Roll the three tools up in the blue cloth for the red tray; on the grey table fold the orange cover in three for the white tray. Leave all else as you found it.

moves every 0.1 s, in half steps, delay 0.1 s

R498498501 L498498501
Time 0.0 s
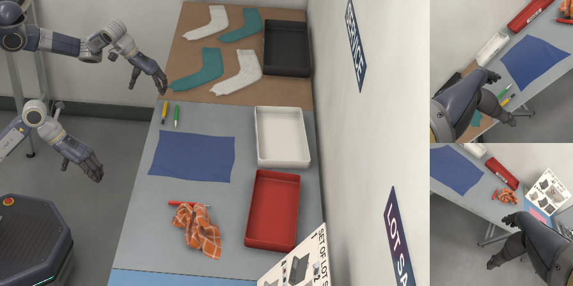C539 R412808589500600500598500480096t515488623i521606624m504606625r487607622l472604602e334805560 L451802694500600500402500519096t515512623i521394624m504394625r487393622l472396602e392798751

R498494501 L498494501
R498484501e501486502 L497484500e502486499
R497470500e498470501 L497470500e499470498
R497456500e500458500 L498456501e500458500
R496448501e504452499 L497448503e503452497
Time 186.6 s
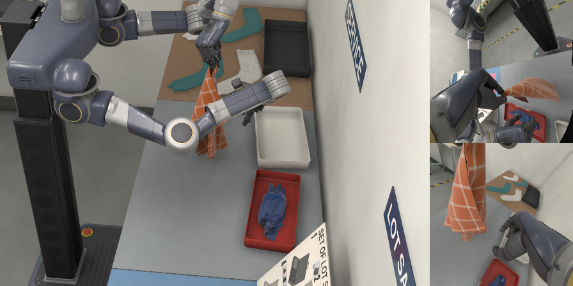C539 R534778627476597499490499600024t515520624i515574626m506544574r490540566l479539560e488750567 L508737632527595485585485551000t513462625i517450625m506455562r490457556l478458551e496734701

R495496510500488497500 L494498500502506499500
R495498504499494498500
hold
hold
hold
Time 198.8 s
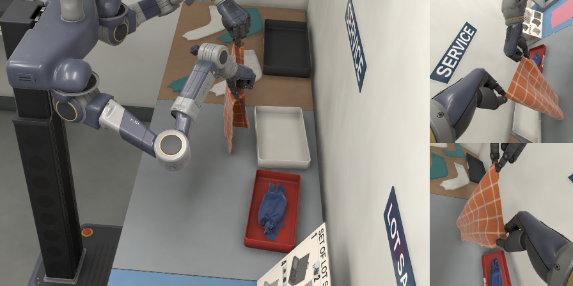C539 R529764638509599505573490568000t513540625i519550625m506545563r490543556l478542551e483751551 L530744680527596497442519579000t514462625i517450625m506455562r490457556l478458551e461744751

R506478513500534494500 L516512534493466504500
R510476515500534494500 L513512531493466504500
R513476515503534495500 L513510531493464504500
R510478515502534496500 L514512532493464504500
R509478514500532494500 L514512532493464504500
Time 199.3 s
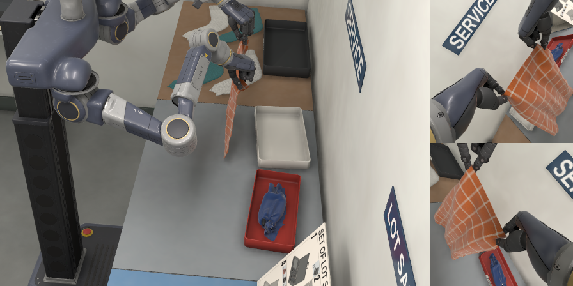C539 R532758642515599503590485541000t513540625i519550625m506545563r490543556l478542551e487744560 L535748690524597498418521554000t514462625i517450625m506455562r490457556l478458551e457745754

R510476515500532494500e514468541 L513512531493466504500e490490506
R510476515503532495500e514468541 L512510529493466504500e494492505
R510478512503530495500e507474539 L510508528495468504500e497494503
R506484508502524496500 L508506519497476503500
R503490503500516497500 L505504512497486503500
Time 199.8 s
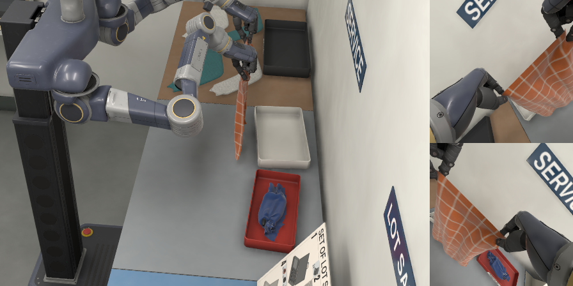C539 R536752646520598500597480513000t514539625i519550625m506545563r490543556l478542551e490736570 L539751698521598499405521525000t514462625i517450625m506455562r490457556l478458551e455743755

R500496500 L501502504498494501500
hold
hold
hold
hold
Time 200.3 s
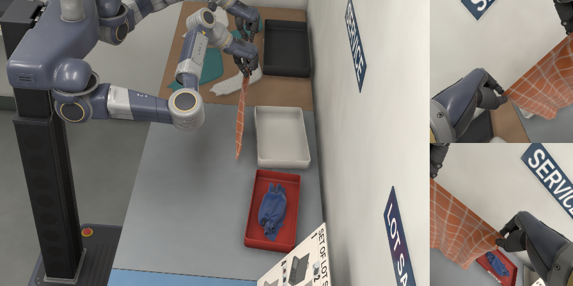C539 R536752647520598499598480508000t514539625i519550625m506545563r490543556l478542551e490736572 L540752699520598498404520520000t515462625i517450625m506455562r490457556l478458551e455743755

hold
R497500497 L497498497
hold
hold
hold
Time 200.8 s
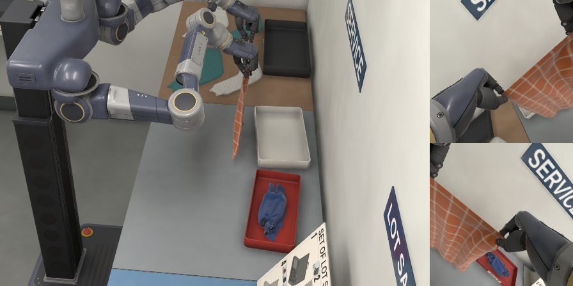C539 R536752646520598499598480508000t514539625i519550625m506545563r490543556l478542551e490736572 L540752699520598498404520520000t515462625i517450625m506455562r490457556l478458551e455743755

R497498497
hold
hold
hold
hold
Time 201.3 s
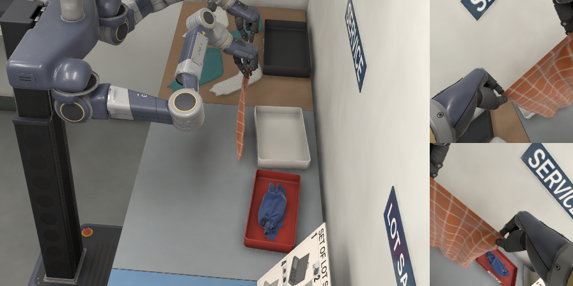C539 R536752646520598499598480508000t514539625i519550625m506545563r490543556l478542551e490736572 L540752699520598498404520520000t515462625i517450625m506455562r490457556l478458551e455743755

hold
hold
hold
hold
hold
